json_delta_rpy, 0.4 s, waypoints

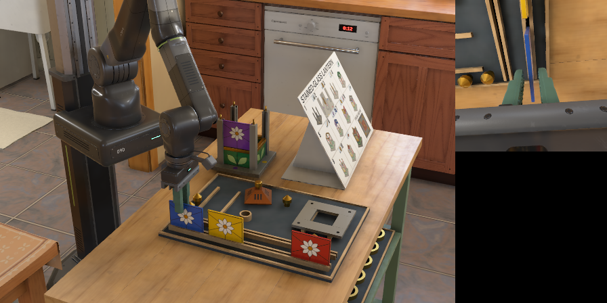R 544 -138 87, 0 0 -100, 38 -93 0, 20. Base. Camera 1669 -991 958, -66 59 -46, 67 74 -1

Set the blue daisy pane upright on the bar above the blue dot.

{"arm": {"position": {"x": 0.0, "y": 0.0, "z": -7.8}, "rotation": {"roll": 0.0, "pitch": -0.1, "yaw": 0.0}, "grip": 0.00}, "base": {"forward": -0.1, "left": 0.2, "turn_left": 0.0}}
